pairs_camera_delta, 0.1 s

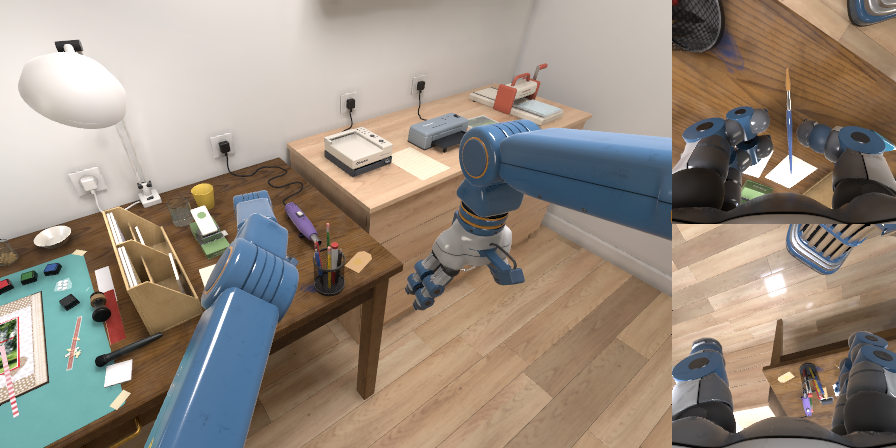R 191 89 562, 0 78 62, -97 15 -18, 115, tips 0 -72 116, 15 70 117, -15 70 117. L -163 132 903, 3 74 67, -41 62 -67, 22, tips 0 23 108, 15 -22 110, -15 -22 110. Camera 747, 0 -78 -62

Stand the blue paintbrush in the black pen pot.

R: position x=+0 y=+0 z=+0 | L: position x=+0 y=+0 z=-1 rotation rx=+0.1 ry=+0.0 rz=-0.2 grip=-1 thumb thumb_x=+0 thumb_y=+0 thumb_z=+0 index index_x=+0 index_y=+0 index_z=+0 middle middle_x=+0 middle_y=+0 middle_z=+0
